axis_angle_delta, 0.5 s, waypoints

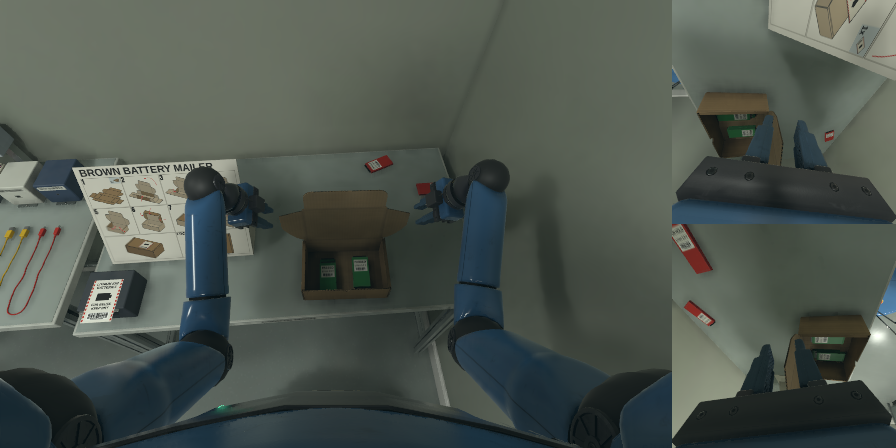R 580 -222 197, 23 37 -90, -97 -3 -26, 31. L 567 181 196, 26 -35 -90, 96 4 26, 31. Base. Head 0 57. Camera 101 0 896, 54 0 -84, 0 -100 0

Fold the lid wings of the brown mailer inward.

right position: -0.1 3.9 -0.1; rotation: -0.94 0.27 -0.20 4.8
left position: 0.1 -4.1 -0.1; rotation: 0.88 0.43 0.21 5.2
base: 0.0 0.0 0.0
head: 0.1 0.0
